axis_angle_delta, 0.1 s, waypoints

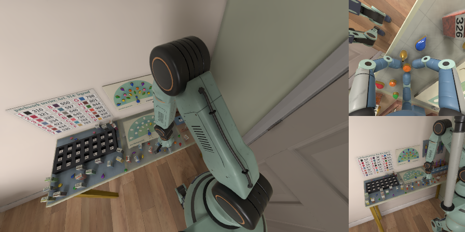R 321 105 800, 0 0 -100, 100 7 0, 27, tips 0 -21 133, 18 10 133, -19 10 133. Base. Camera 38 180 1532, 54 -25 -81, -42 -91 0

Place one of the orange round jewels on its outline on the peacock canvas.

position: 0.0 0.0 -0.3; rotation: 0.25 -0.52 -0.82 0.2; gripper: 2.1; thumb: 0.0 0.5 0.0; index: -0.4 -0.2 0.0; middle: 0.4 -0.2 0.0
base: 0.0 0.0 0.0
